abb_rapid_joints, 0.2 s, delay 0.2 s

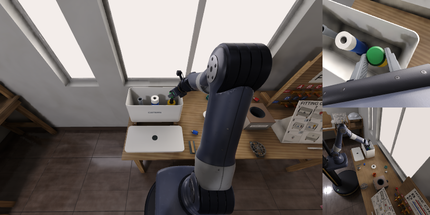R joints 0 35 93 44 33 106, 587 84 240, 43 37 -82, 66 -76 0, 39. Torso joints 532. Base. Camera 18 154 802, 63 0 -77, 0 -100 0
MoveAbsJ [0.0,34.8,92.8,43.8,32.7,105.7], vmax, fine, tool0;
g_MoveTo 38.9;
Set_torso [531.9];
Set_base [0.0,0.0,0.0];

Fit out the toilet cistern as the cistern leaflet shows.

MoveAbsJ [0.2,37.1,93.7,47.4,30.6,101.2], vmax, fine, tool0;
g_MoveTo 27.7;
